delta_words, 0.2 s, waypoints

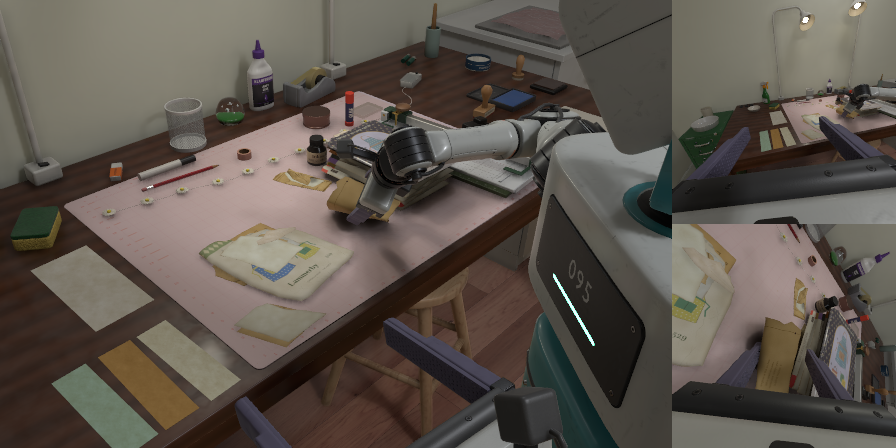R 51 624 1028, -22 71 67, 38 -57 73, 80. L -6 381 359, -55 20 81, 82 -6 57, 128. Camera 670, 0 55 83, 100 0 0

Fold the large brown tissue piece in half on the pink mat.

R left 5 down 1 near 10 L right 0
